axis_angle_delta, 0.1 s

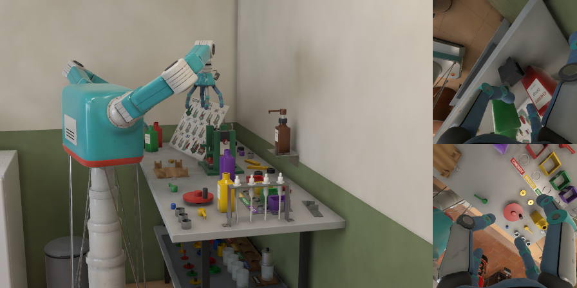R 310 -350 348, -1 0 -100, -27 -96 0, 46, tips 0 -28 123, 66 0 123, 0 31 124, -66 0 123. L 360 550 74, 30 -11 -95, 39 92 1, 126, tips 0 98 106, -10 0 106, 0 -96 108, -65 0 123. Base. Camera -662 -2252 646, 46 86 -21, 88 -47 0

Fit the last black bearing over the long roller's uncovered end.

right position: 0.1 0.0 0.0; rotation: -0.57 0.78 -0.26 0.2; gripper: 4.6; thumb: 0.0 0.1 0.0; index: 0.0 0.0 0.0; middle: 0.0 0.0 0.0; ring: 0.0 0.0 0.0
left position: 0.2 0.4 -1.2; rotation: -0.29 -0.08 0.95 4.7; thumb: 0.0 0.1 -0.1; index: 0.0 0.0 0.0; middle: 0.0 -0.2 -0.2; ring: 0.1 0.0 0.0
base: 0.0 0.0 0.0
